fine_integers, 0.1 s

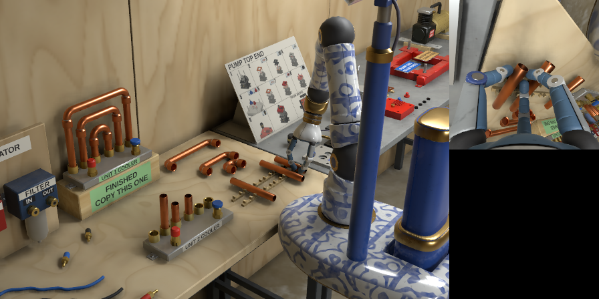R 331 -168 30, 0 35 -94, 0 94 35, 22, tips 0 -30 147, 10 6 148, -13 8 147. Base. Camera -665 1375 1053, 57 -67 -47, -76 -65 0
33093,-16765,3033,14,-30895,-5558,2234,0,-3006,14708,1046,633,14763,-1314,767,14720,0,0,0

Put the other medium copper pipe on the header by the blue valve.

33101,-16772,3022,16,-30897,-5558,326,0,-2955,14641,439,234,14656,-762,466,14663,1,11,0
